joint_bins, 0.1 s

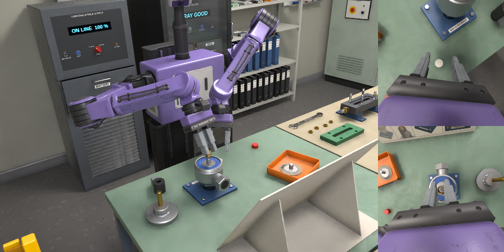R joints 98 61 98 120 46 101 23, 521 -202 154, 48 5 -87, 10 -99 0, 19. L joints 139 6 54 121 78 35 64, 408 -84 66, 38 -37 -85, -70 -72 0, 52. Torso joints 675. Camera 1247 -690 666, -78 45 -44, 53 85 -7

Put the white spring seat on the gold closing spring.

128 128 128 128 128 128 128 0 128 128 128 128 127 128 129 140 128
